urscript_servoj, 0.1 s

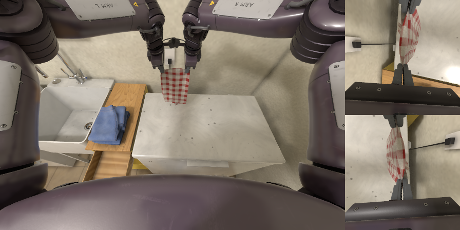R joints 118 10 -123 66 -63 24 60, 662 -75 1171, 28 5 -96, 96 -2 28, 3. L joints 118 8 -123 64 -60 27 59, 665 54 1170, 27 -11 -96, -96 2 -27, 3. Torso joints 845. Base. Head 0 56. Camera 129 0 1543, 55 0 -83, 0 -100 0
servoj([2.0563, 0.1693, -2.1416, 1.1481, -1.1036, 0.4163, 1.0465]) # right
rq_move(247) # right
servoj([2.0508, 0.1478, -2.1521, 1.1257, -1.0410, 0.4647, 1.0318]) # left
rq_move(249) # left
set_torso([0.845])
set_base([0.000, 0.000, 0.0000])
set_head([0.0000, 0.9779])

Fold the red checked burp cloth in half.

servoj([2.0567, 0.1701, -2.1412, 1.1495, -1.1033, 0.4149, 1.0474]) # right
rq_move(245) # right
servoj([2.0511, 0.1486, -2.1517, 1.1272, -1.0406, 0.4632, 1.0323]) # left
rq_move(246) # left
set_base([0.000, 0.000, 0.0004])
